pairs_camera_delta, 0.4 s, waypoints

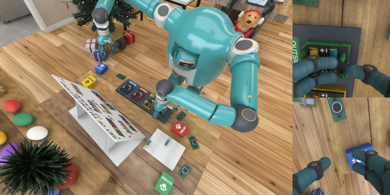R -237 -270 889, -3 58 81, -71 56 -43, 32, tips 0 -25 145, 12 24 147, -12 25 147. L 74 83 773, 0 52 85, -60 68 -42, 11, tips 0 15 129, 12 -13 128, -12 -13 129. Base. Camera 711, 4 -58 -82

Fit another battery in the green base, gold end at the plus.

R: position x=-1 y=+1 z=+0 rotation rx=+0.2 ry=+0.4 rz=-0.3 grip=+1 thumb thumb_x=+0 thumb_y=+0 thumb_z=+0 index index_x=+0 index_y=+0 index_z=+0 middle middle_x=+0 middle_y=+0 middle_z=+0 | L: position x=+1 y=+10 z=+15 rotation rx=-0.1 ry=+0.1 rz=-0.1 grip=+3 thumb thumb_x=+0 thumb_y=+0 thumb_z=+0 index index_x=+0 index_y=-2 index_z=+3 middle middle_x=+0 middle_y=-4 middle_z=+4 | base forward=+0 left=+0 turn_left=+0.0
